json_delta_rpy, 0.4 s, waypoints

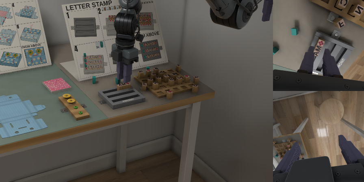R 617 -31 317, 0 0 -100, 0 -100 0, 94. L 206 267 63, 0 0 -100, 22 -98 0, 24. Base. Camera -544 -1035 794, 47 75 -46, 86 -50 5

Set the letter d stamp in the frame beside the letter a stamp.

{"right": {"position": {"x": 0.2, "y": -0.2, "z": 0.1}}, "left": {"position": {"x": 84.3, "y": -7.5, "z": 2.1}, "rotation": {"roll": 0.3, "pitch": 0.2, "yaw": 41.4}}, "base": {"forward": -0.1, "left": 0.0, "turn_left": 0.0}}
